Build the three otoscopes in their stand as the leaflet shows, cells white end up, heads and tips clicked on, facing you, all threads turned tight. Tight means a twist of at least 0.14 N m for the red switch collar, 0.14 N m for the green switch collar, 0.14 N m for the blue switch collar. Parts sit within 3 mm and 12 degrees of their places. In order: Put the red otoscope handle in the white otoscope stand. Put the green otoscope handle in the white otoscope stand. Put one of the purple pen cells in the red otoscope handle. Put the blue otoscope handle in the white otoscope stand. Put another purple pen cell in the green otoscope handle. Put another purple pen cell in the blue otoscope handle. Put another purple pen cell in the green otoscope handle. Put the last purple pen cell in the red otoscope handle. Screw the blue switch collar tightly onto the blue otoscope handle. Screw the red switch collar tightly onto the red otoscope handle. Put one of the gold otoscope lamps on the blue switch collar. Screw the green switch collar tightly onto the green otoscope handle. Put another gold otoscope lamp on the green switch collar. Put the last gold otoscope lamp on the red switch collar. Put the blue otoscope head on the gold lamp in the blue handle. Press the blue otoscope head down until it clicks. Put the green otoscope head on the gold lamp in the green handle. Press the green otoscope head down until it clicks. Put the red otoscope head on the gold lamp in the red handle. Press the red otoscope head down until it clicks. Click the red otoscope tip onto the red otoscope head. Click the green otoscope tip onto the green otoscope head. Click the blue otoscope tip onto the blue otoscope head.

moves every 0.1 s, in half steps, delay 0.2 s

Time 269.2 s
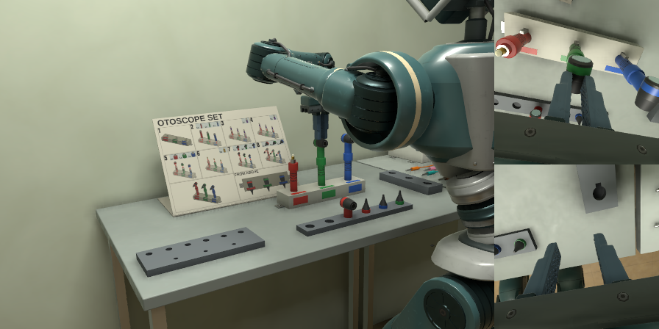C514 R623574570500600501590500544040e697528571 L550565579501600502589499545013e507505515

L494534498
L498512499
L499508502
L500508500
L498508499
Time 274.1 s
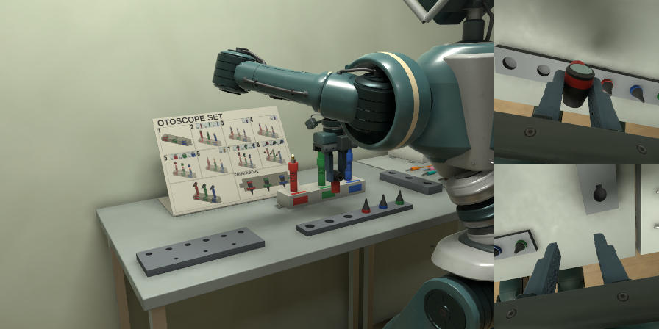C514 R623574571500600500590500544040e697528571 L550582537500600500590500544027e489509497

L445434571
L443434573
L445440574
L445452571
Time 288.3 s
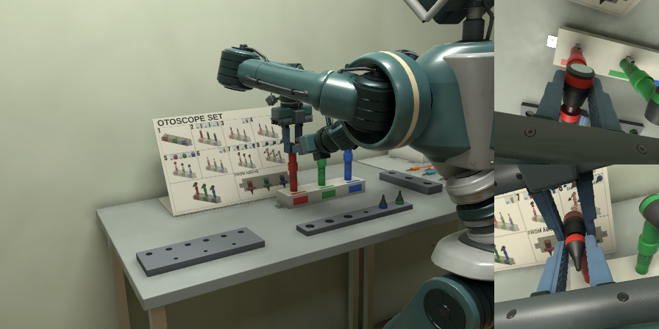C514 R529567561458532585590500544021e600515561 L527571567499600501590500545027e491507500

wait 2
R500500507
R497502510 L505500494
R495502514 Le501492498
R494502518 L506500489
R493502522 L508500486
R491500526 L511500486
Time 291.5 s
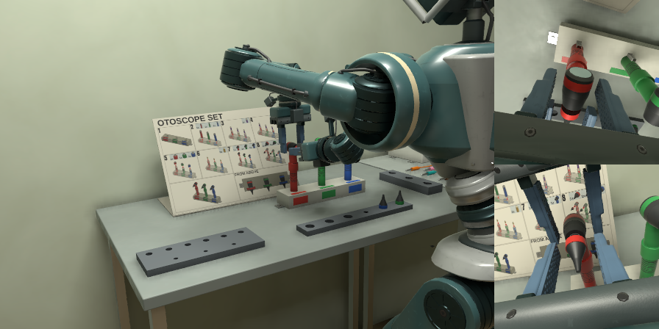C514 R529568562456519588589500545040e598517558 L527571568502600496590500544046e493508502

R500500500 L500500500500500500460
L500500500500500500460
L500500500500500500466
hold
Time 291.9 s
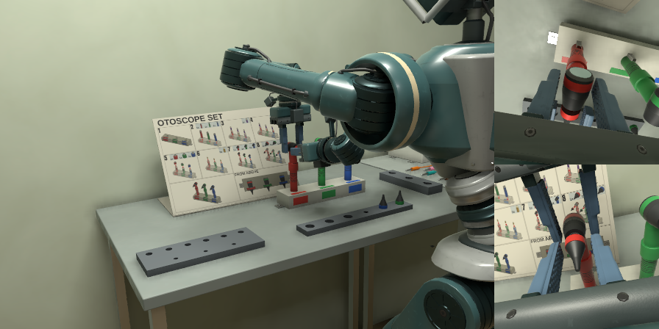C514 R529568562456518588589500545033e598517558 L527571568502600496590500544038e493508502

hold
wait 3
R500500500497502498500
R500500500491502496500 L500500500502500501500
R501500498488500493500 L501500498503500502500
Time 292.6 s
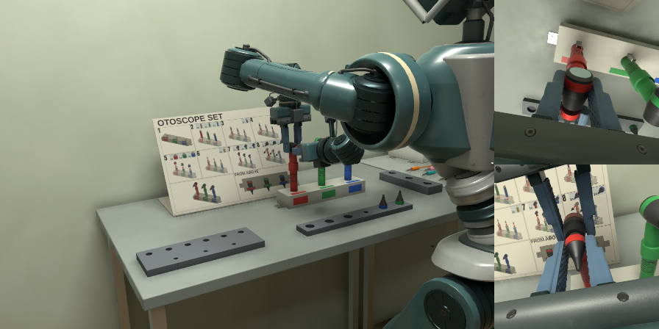C514 R529568562456518588589500545021e598517558 L527571568502600496590500544027e493508502

R501500498488498493500 L501500498506500502500
R501500498489500494500 L500500500506500502500
R500500500491500496500 L500500500
R500500500494500498500 L500500500502500501500
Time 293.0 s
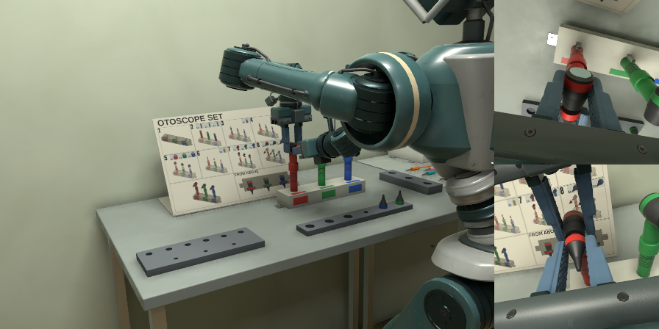C514 R530568561457528586589500545021e599516560 L527571568501600499590500544027e492507501

hold
hold
R498500506
R494500511 L501500498
R495500514 L501500496
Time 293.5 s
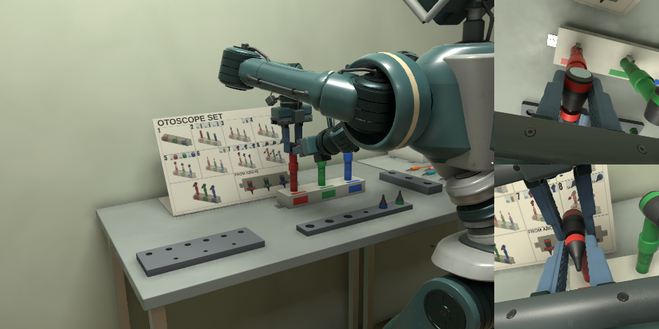C514 R530568561457531585589500545021e600516561 L527571568500600500590500544027e492507501

R494500515 L503500492
R495500516
R496500515 L505500494
R496500515 L506500492
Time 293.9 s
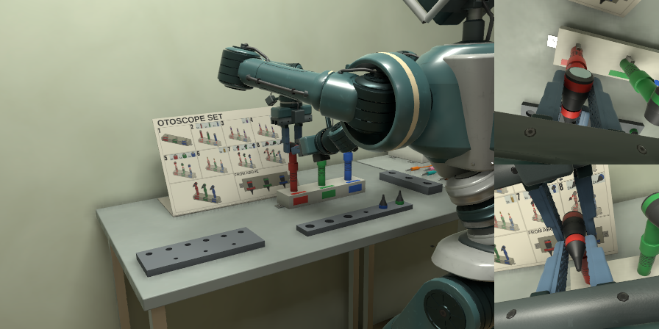C514 R529568562457532585589500545021e601515561 L527571567500600501590500544027e492507500

hold
R498500509 L505500494
R502500504 L504500495
R502500501 L502500497
R503500500 L500500500
hold
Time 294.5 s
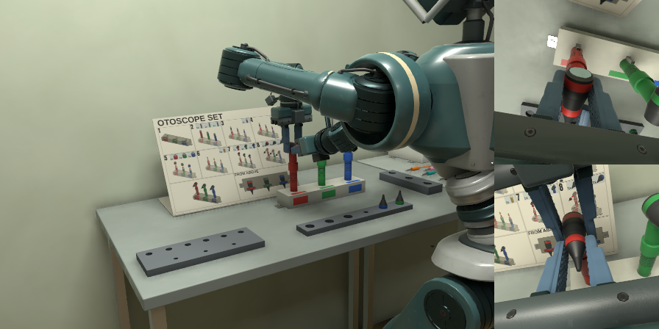C514 R529568562457532585589500545021e601515561 L527571568500600501589500545027e492507500

hold
R501500498501502498519 L500500500500500500512
hold
R501500498500500500500
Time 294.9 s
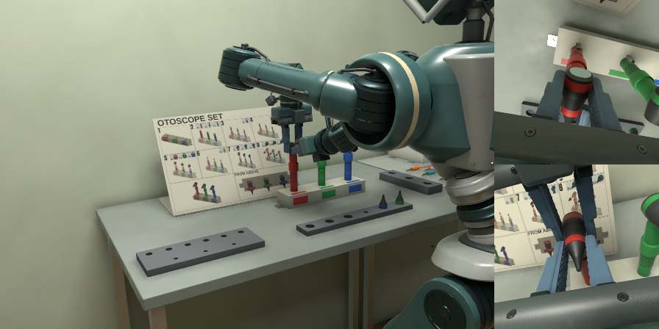C514 R529568562457531585589500545021e601515561 L527571568500600500590500544027e492507501

hold
hold
hold
R512500477 L500484500
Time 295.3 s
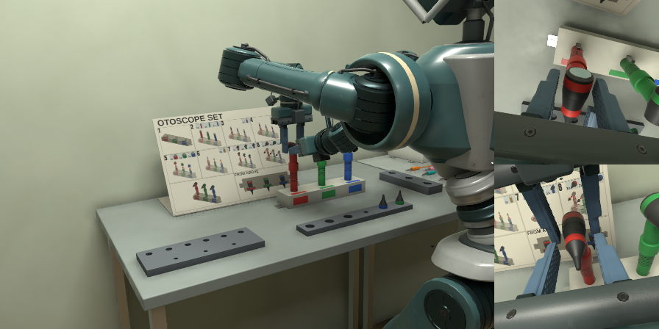C514 R529568562458531585589500545040e601515561 L527571568500600500590500544039e492507501

R525500456498500499500e494510495 L500468500
R535504449491500496500e498500499 L501460498
R544512461482500491500e504480501 L501466498500500500473
R557520477474500485500 L501480498
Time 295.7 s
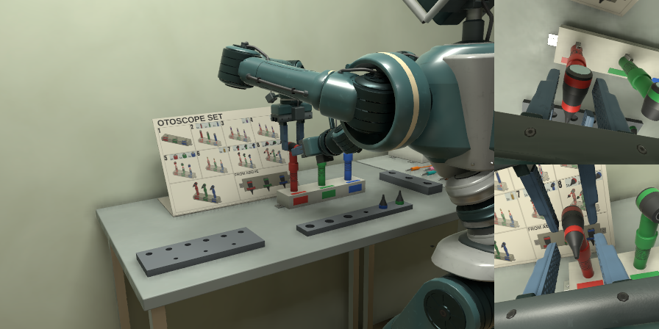C514 R532568558458532585589500545040e600516560 L527568568500600500590500544039e492506500

R563522492468500483500 L500494500
R563524499466502482500 L500510500
R560524503466502482500 L498518499
R558524503466500482500 L497522498
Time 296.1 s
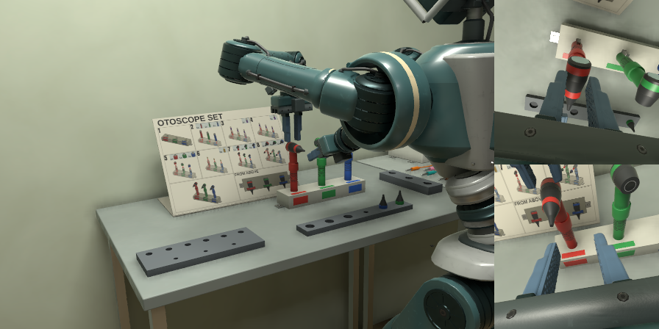C514 R541571552460547579589499545040e605513564 L527563567500600500590500544023e492504500

R556524502466500482500 L497526498
R556524502464500481500 L497534498
R556522502464500481500 L495540496
R558522503466502482500 L495542496
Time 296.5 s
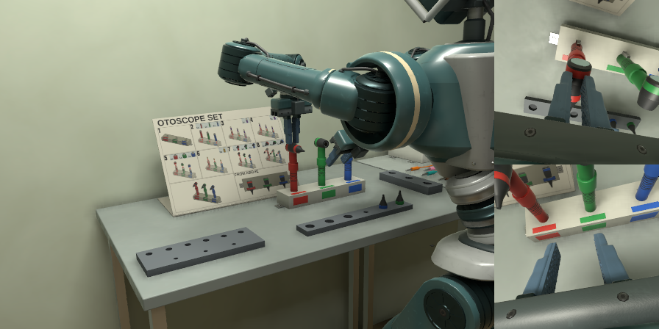C514 R555576552469572562589500545040e617514573 L527565567500600501590500544012e492505500

R556522502466502482500 L495538496
R556522502464500481500 L498516499
R556520502463500483500 L503494500
R559518501466500482500 L503488500e506486502
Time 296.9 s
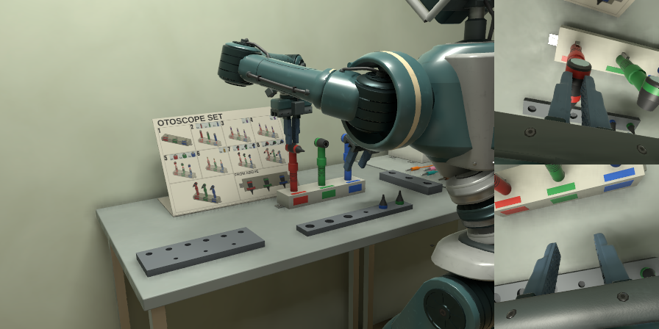C514 R566580552478587545590500544040e632517580 L527565567500600502590499544012e492505499

R563516499466500482500
R568520499466500482500
R570524500466502482500
R563524499466500482500
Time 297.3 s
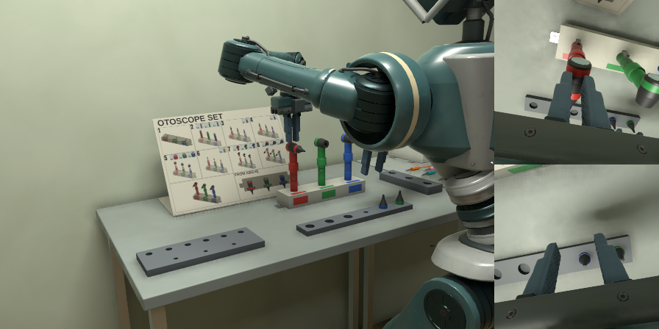C514 R580584552491598518589500545040e647520583 L527563567500600500590500544012e492503500

R551524495464500481500
R536522495466500482500
R524522495468500483500
R511522496475500486500
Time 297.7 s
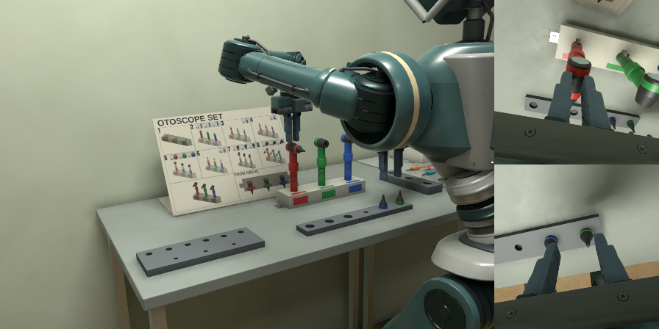C514 R593589551504600492589500545040e660525584 L527563567500600500590500544012e492503500

R504522495483500490500
R502514497490500493500
hold
hold
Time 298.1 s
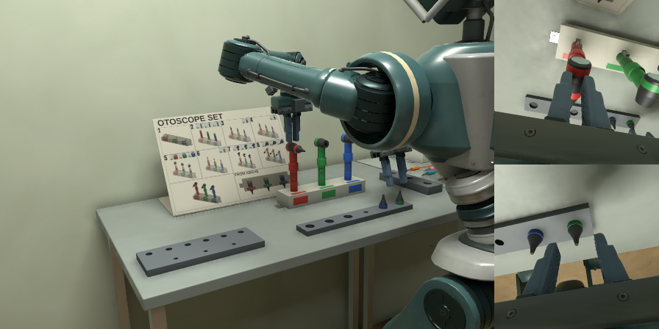C514 R597594550513595473589500545040e661530583 L527563567500600500590500544012e492503500

hold
R500524493 L509482504500500500534
R504546485500500503500 L520466510
R506554482 L546462522
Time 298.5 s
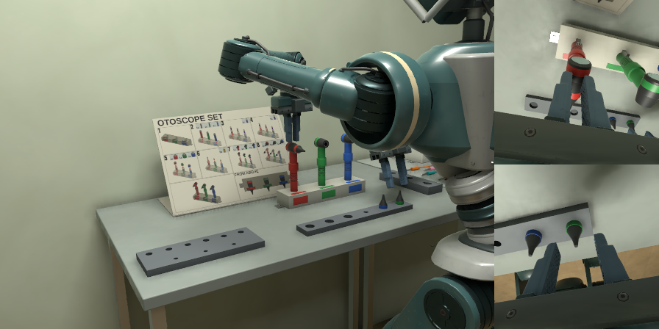C514 R597595550514595472589500545040e661530583 L527563567500600500590500544012e492503500

R506546485500502500460 L569470531
R504528491 L580478537
R502510497500500500500 L577488535
L562498527
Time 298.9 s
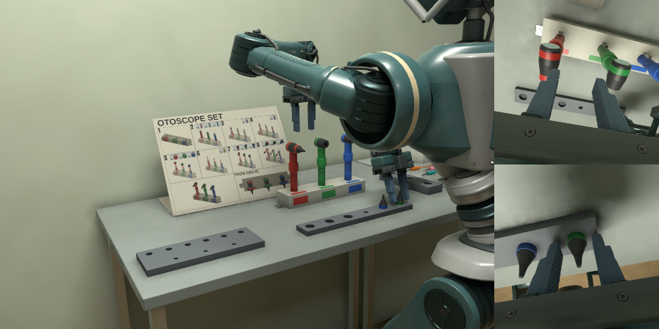C514 R598605547514595472590500544031e660536583 L538556572500600500590500544044e498500505

L543508519
L522508511
hold
hold
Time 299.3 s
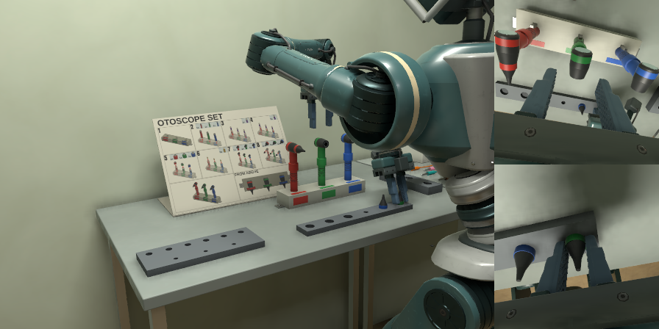C514 R598606546514595472590500544021e660537583 L550556577500600500590501544046e507500514

hold
hold
R496484502502500501500
R493468502506500505500 L497498500
R484464505516500509500
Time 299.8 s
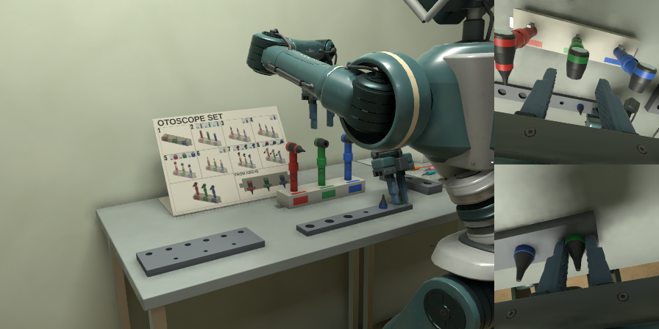C514 R598606546514595472590500544021e660537583 L550556577500600500590500544046e508500514

R474470508525500514500
R463472510531500515500
R456468509532500517500
R453470510534500518500
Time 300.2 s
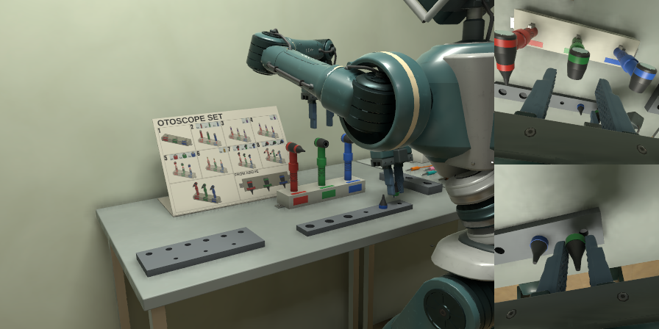C514 R594598548507599485590500544021e659532583 L550556578500600500590500544046e508500514

R454472511534500518500 L500504500
R457474511532500517500e458470499 L502520501
R457474511532500517500 L500538500
R460474510534500518500 L500550500e498516503
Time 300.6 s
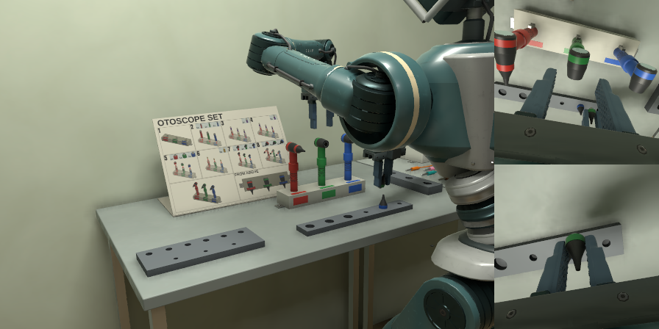C514 R586593550496600507590500544021e651527584 L550556578500600500590500544046e508500514

R460472510534500518500 L499554502
R460470510532500517500 L502548501
R457472511534500515500 L500540500500500500460
R459472512535500516500 L500524500500500500460
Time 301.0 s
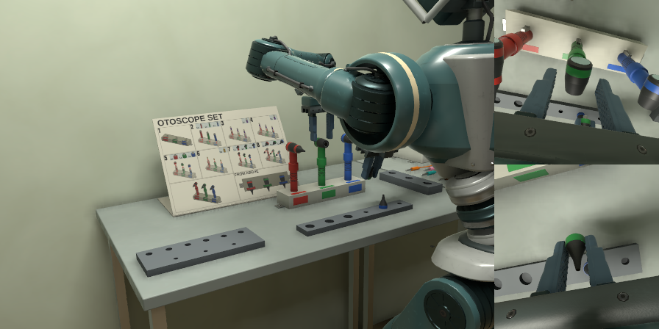C514 R576586552483593533590501544021e642522583 L550567578500600500590500544046e508503515

R460470513534500518500 L500508500500500500460
R462468514531500518500 L500500500
R464470518532500517500
R466470519532500517500
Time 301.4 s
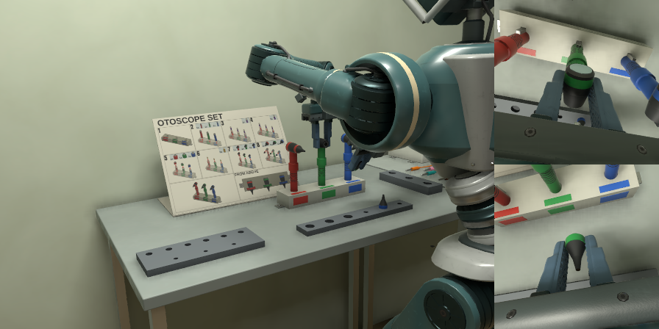C514 R568581554474581552590500544021e631518580 L550571578500600500590500544028e507506516

R469470522532500517500e460470477
R472472524532500517500e457456471
R474472525534500518500e457452468
R477474528532500517500e459456465
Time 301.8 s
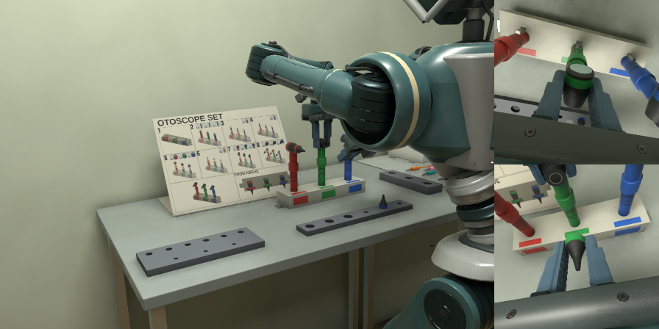C514 R560574559464560572590501544021e623514576 L550571578500600500590500544028e507506516

R479476529531500515500e464460468
R485480524524500511500e472470471
R490486517518500509500e478480479
R496492509e488490486
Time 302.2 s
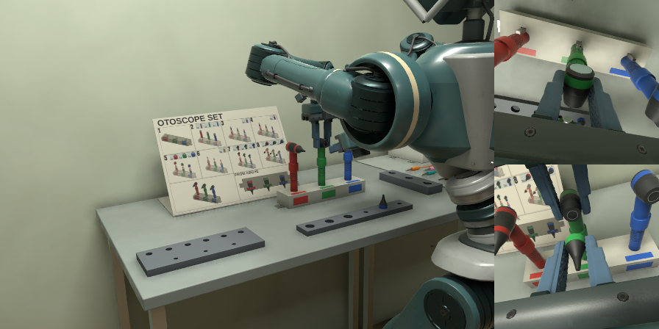C514 R555569565458537583590501545021e614504569 L550571578500600500590500544028e507506516

hold
hold
R500500500
hold
hold
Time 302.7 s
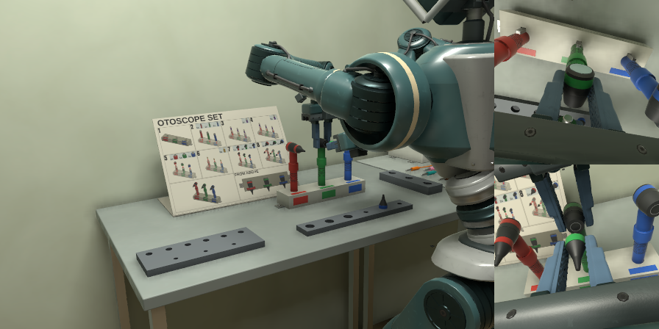C514 R554567567457531585589500545021e611501566 L550571578500600500590500544028e507506516

R497502508
R495504514500502500500
R495506516
R495506516
R492504517
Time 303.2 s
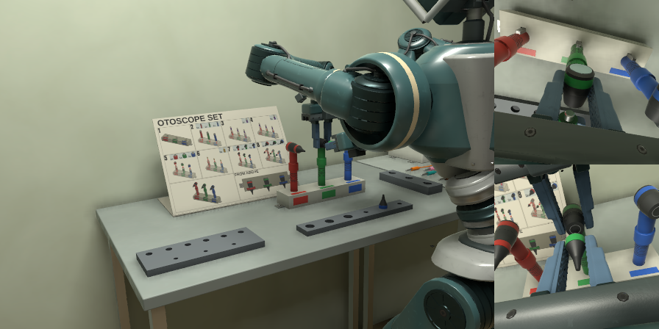C514 R554568569458531585590501544021e612501566 L550571578500600500590500544028e507506516

R491500516
R492500514
R495500514 L501500498
R495500514 L501500496
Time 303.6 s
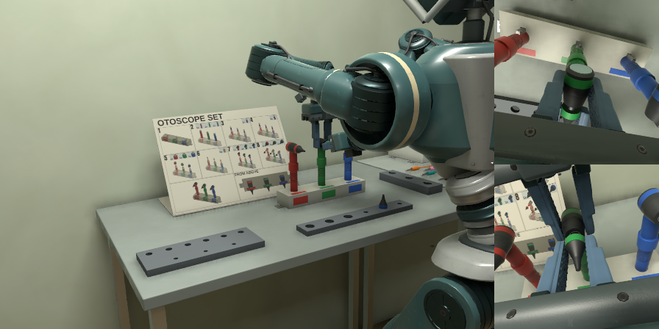C514 R552568572458531585590501544021e612502567 L550571578500600500590500544028e507506516

R494500515 L503500492
R492500517
R494500518 L506500492
hold
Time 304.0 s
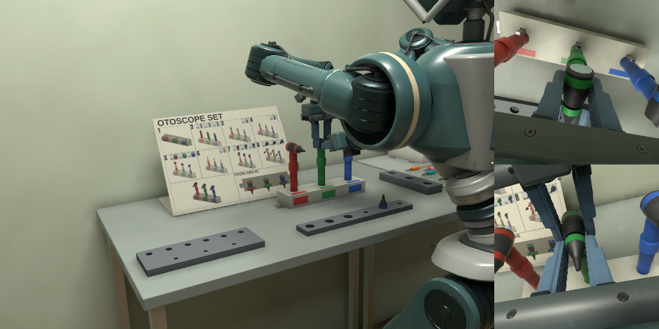C514 R551568573458532585590501544021e613501567 L550571578500600501589500545028e507506515

hold
R498502509 L505500494
R500500503 L504500495
R502500501 L502500497
R503500500
L501500498
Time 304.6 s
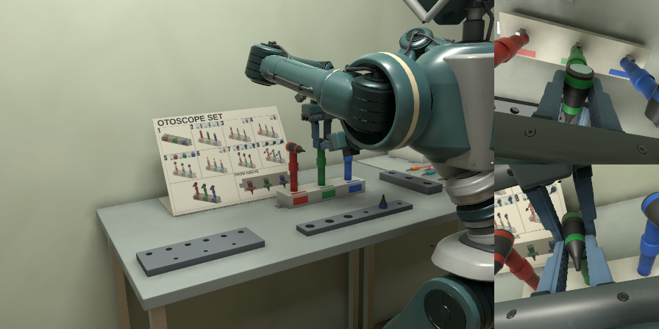C514 R551568574458532585590501544021e613501567 L550571578500600501590500544028e507506515

hold
R501500498
hold
R501500498501502498519 L500500500498500499519
hold
R500500500500500500500
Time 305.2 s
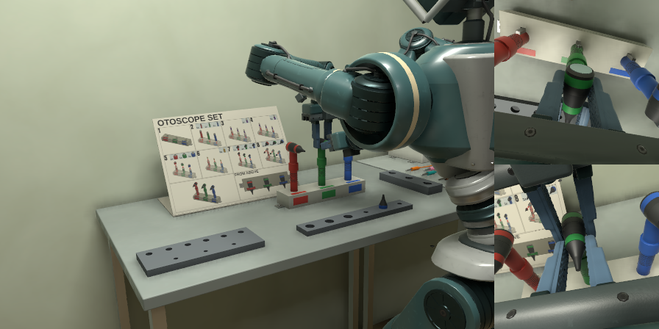C514 R552568573458531585590501544021e613501567 L550571578500600500590500544028e507506516

hold
hold
hold
R512500477 L500480500
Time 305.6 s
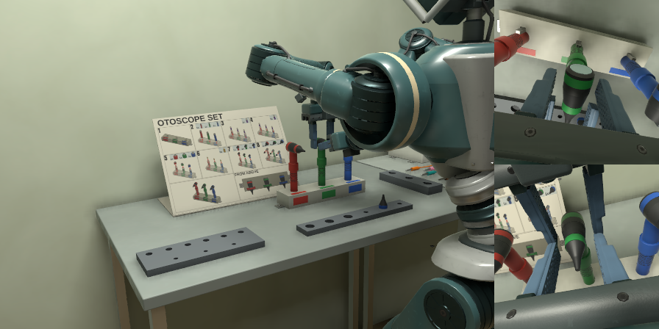C514 R552568573458531585590500544040e613501567 L550571578500600500590500544047e507506516

R523502455 L500458500
R529506447491500496500 L509438504
R529510454482500491500 L523436510
R528516469474500488500 L548450523500500500500
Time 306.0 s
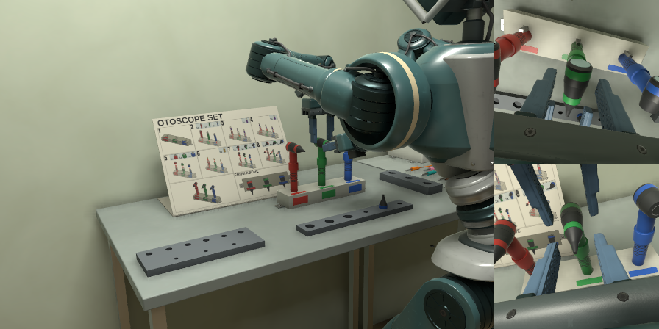C514 R555569567458532585590500544040e611502566 L550565578500600500590500544047e507505515

R525522476469500485500 L569466534
R527524480466500482500 L579482539
R530526480464500481500 L575490536
R530528480466500482500 L559500529
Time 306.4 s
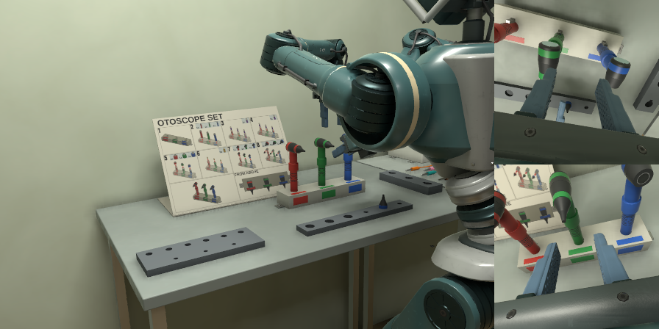C514 R560572561462549578590500544040e615501569 L559556582500600500590500544047e516501520

R530528480465500484500 L537506520
R530526480465500484500 L519506512
R529524482466500482500
R530528480466500482500
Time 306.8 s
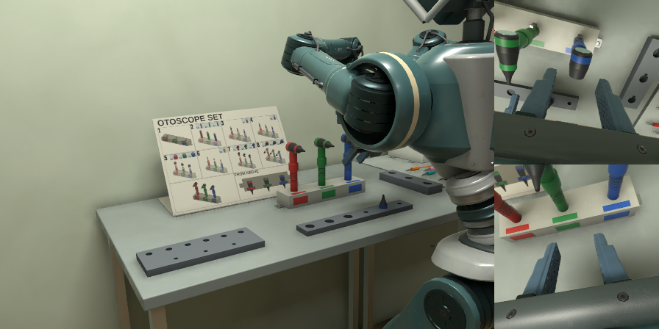C514 R567578556470574560590501544040e624502574 L572556588500600499590500544047e529502526

R534528478466500482500
R534528478463500483500
R531526478465500484500
R527526480466500482500
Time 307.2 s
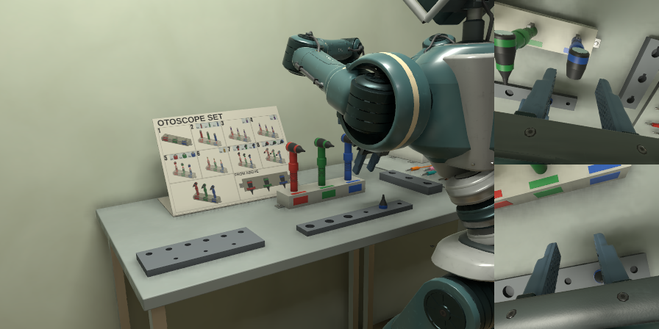C514 R574583552481590539590500544040e633505578 L573556589500600500590500544047e530502526

R526524482466500482500
R522520484466500482500
R519518484466500482500
R515518486466500482500
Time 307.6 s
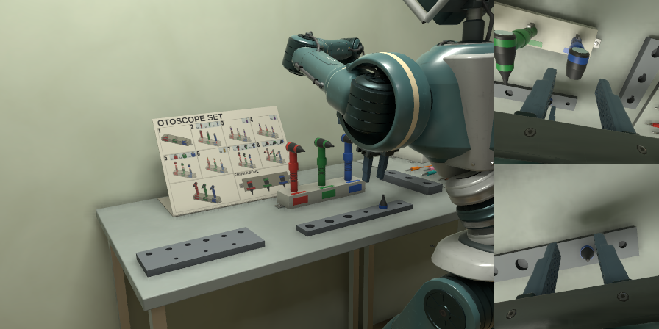C514 R579588548491598518590500544040e640510581 L573556589500600500590500544047e530502526

R512516487465500484500
R508516489465500484500
R507514490468500483500
R503514492474500485500
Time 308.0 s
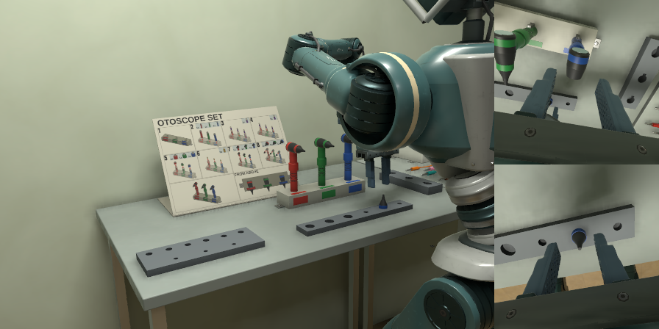C514 R582592545504599489590501544040e644516583 L573556589500600500590500544047e530502526

R502512494482500491500
R502508497491500496500
hold
hold
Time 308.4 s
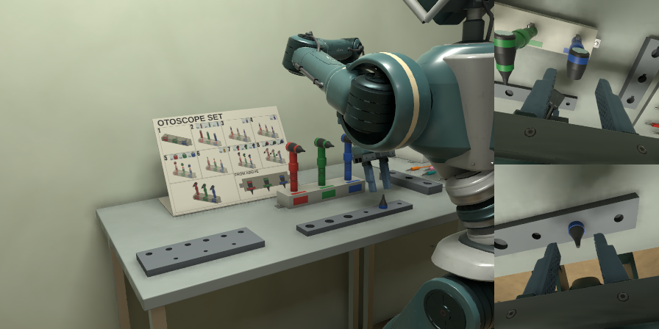C514 R583595543513595472590501544040e644523583 L573556589500600500590500544047e530502526

hold
R502522494
R505544486
R506552482
R505544486
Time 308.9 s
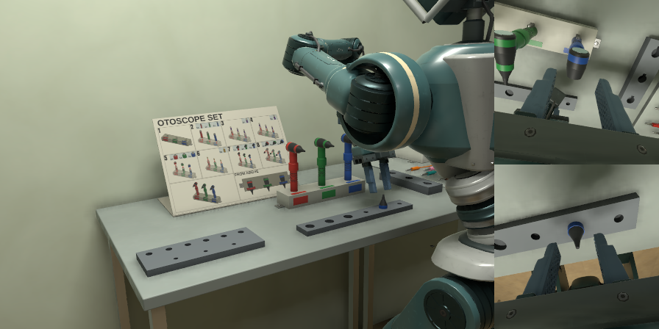C514 R583595543513595472590501544040e644524583 L573556589500600500590500544047e530502526

R503528492500500500500
hold
hold
R500500500500500500460
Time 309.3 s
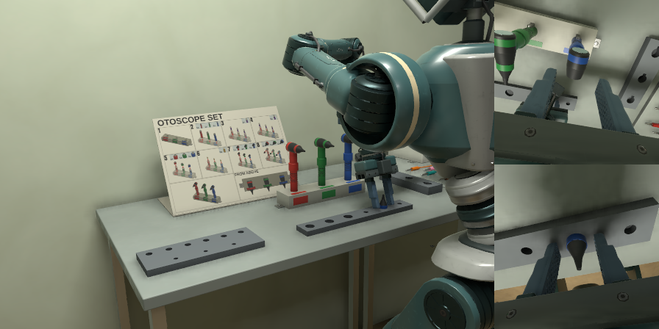C514 R584606540513595472590500544040e642529583 L573556589500600500590500544047e530502526

hold
hold
hold
hold
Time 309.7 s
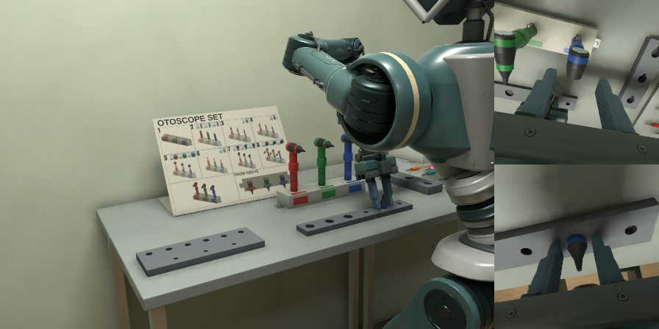C514 R584606540513595472590500544034e642529583 L573556589500600500590500544047e530502526

hold
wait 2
R499484502502500501500 L500502500
R498468506505500504500 L501502498
R498466513516500509500
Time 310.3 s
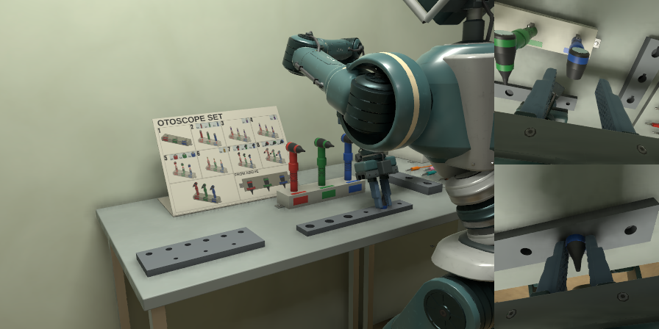C514 R584606540513595472590500544021e642529583 L573556589500600500590500544047e530502526

R498472519526500512500
R499472524531500515500
R497470530532500517500e508452499
R498468536532500517500
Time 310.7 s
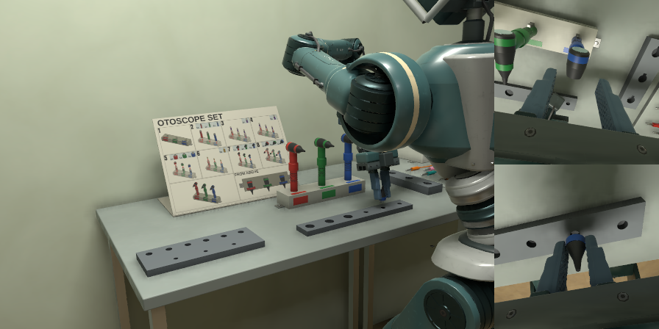C514 R584599542508598482590501544021e644524583 L573556588500600500590500544047e529502526

R498466536535500516500 L500504500
R499468534535500516500 L500520500
R498470533532500517500 L499536502
R497472535532500517500 L497550500e495518504
